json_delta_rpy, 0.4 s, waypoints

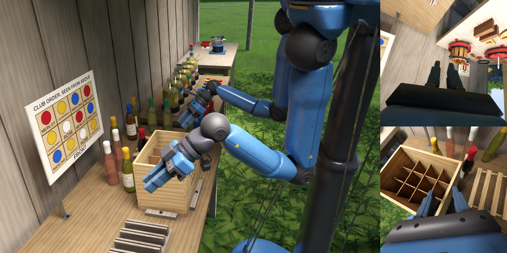R 502 -223 305, 60 37 -71, 53 -85 0, 43. L 445 395 452, 71 33 -63, -43 90 -1, 20. Base. Camera 221 931 922, 18 -86 -47, -98 -20 -2

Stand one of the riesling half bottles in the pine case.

{"right": {"position": {"x": -1.2, "y": -3.1, "z": 0.0}, "rotation": {"roll": 0.2, "pitch": -0.1, "yaw": 0.0}}, "left": {"position": {"x": -1.4, "y": -3.6, "z": 1.9}, "rotation": {"roll": 0.2, "pitch": -0.1, "yaw": 0.0}}, "base": {"forward": -22.5, "left": -57.3, "turn_left": 3.4}}
